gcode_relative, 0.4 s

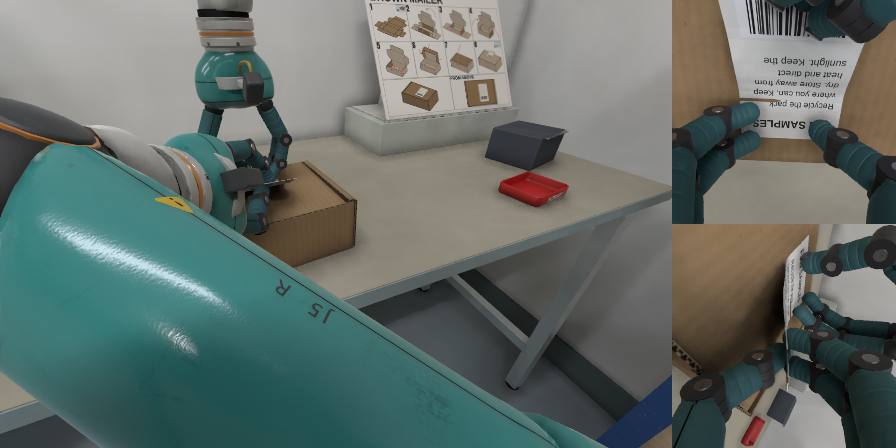R 501 90 104, 90 -13 -41, 43 25 87, 0, tips 0 -4 145, 12 7 146, -12 7 146. L 579 121 94, 1 0 -100, -47 88 0, 35, tips 0 27 145, 12 -25 147, -12 -25 146. Base. Head 0 33. Camera 196 0 253, 84 0 -55, 0 -100 0

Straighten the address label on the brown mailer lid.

T1 G91 G1 X0.0 Y0.0 Z1.6
T1 M100 (thumb) 0.0 -26.8 15.4
T1 M100 (index) 0.0 24.6 12.2
T1 M100 (middle) 0.0 26.2 14.1
T2 G91 G1 X0.1 Y-0.2 Z1.8 A0.0 B0.0 C0.0 S34.9
T2 M100 (middle) 0.0 -0.3 -0.9
